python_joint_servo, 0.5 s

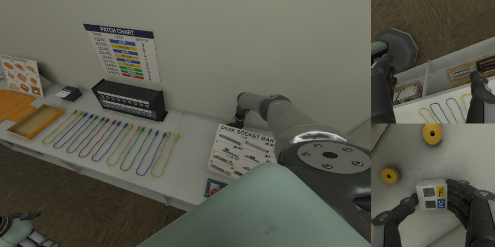R joints 56 50 -98 31 -52 17 79, 473 -625 28, 0 1 -100, 100 0 0, 43, tips 0 -31 145, 23 29 146, 0 29 146, -23 29 147. L joints 99 71 -124 117 -66 -8 -32, 401 381 211, -1 -1 -100, 96 26 -1, 126, tips 0 76 145, 23 -74 147, 0 -74 147, -23 -74 147. Torso joints 918. Base. Head -30 50. Camera 122 -39 840, 56 -32 -77, -50 -87 0
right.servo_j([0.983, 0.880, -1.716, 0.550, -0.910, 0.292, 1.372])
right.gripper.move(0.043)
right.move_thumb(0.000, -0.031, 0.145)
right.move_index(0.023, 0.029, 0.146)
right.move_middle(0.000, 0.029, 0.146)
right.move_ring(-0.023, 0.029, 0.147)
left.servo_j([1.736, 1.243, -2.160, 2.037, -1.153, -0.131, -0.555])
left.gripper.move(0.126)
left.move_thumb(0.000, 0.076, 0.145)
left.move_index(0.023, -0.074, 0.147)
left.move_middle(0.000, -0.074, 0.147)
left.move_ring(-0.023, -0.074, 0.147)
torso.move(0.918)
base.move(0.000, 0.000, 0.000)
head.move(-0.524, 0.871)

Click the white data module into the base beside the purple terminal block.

right.servo_j([1.024, 0.974, -1.669, 0.720, -0.962, 0.202, 1.391])
right.gripper.move(0.028)
right.move_thumb(0.000, -0.004, 0.135)
right.move_index(0.023, 0.015, 0.143)
right.move_middle(0.000, 0.014, 0.142)
right.move_ring(-0.023, 0.014, 0.143)
left.servo_j([1.737, 1.244, -2.160, 2.038, -1.153, -0.132, -0.555])
